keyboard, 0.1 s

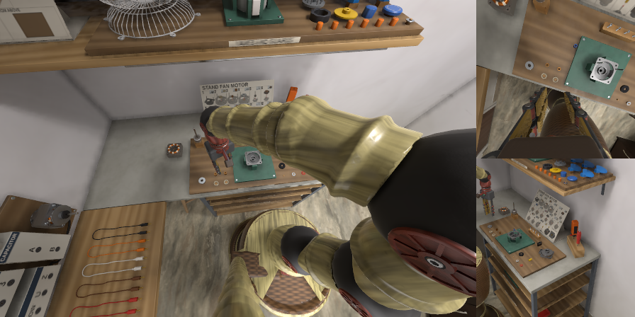R -61 612 295, 0 100 0, 88 0 47, 39. Camera 842, 0 88 47, 100 0 0

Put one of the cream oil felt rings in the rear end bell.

> f9
